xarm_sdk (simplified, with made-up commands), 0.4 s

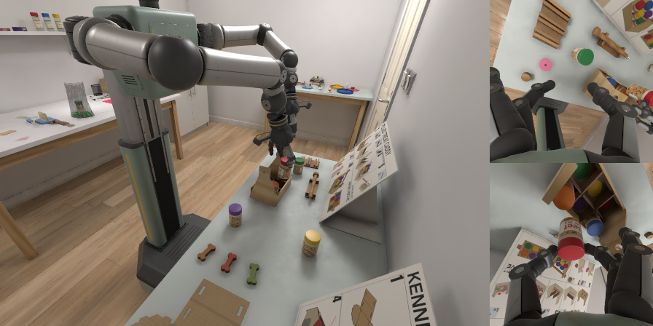R 571 25 171, 21 22 -95, -70 71 1, 38, tips 0 -30 145, 23 78 145, 0 26 146, -23 78 145. L 522 282 169, 24 -23 -94, 40 -86 31, 51, tips 0 35 145, 23 -102 129, 0 -34 146, -23 -103 129. Base. Camera 732 -660 566, -37 78 -51, 90 44 2
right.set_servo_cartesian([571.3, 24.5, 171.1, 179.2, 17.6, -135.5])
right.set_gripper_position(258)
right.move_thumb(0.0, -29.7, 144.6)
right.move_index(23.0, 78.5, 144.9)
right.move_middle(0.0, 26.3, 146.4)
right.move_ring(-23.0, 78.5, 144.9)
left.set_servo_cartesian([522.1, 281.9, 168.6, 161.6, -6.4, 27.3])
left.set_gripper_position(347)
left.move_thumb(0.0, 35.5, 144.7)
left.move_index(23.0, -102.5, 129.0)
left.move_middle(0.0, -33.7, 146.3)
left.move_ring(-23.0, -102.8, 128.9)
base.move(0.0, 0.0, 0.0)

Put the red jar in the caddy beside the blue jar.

right.set_servo_cartesian([501.0, 75.0, 170.5, 179.9, 19.5, -130.8])
right.set_gripper_position(155)
right.move_thumb(0.0, -21.1, 142.6)
right.move_index(23.0, 77.6, 144.9)
right.move_middle(0.0, 12.9, 142.4)
right.move_ring(-23.0, 77.6, 144.9)
left.set_servo_cartesian([522.3, 282.0, 168.3, 161.6, -6.4, 27.3])
left.set_gripper_position(350)
left.move_thumb(0.0, 36.1, 144.7)
left.move_index(23.0, -102.3, 129.3)
left.move_middle(0.0, -33.8, 146.3)
left.move_ring(-23.0, -101.8, 129.0)
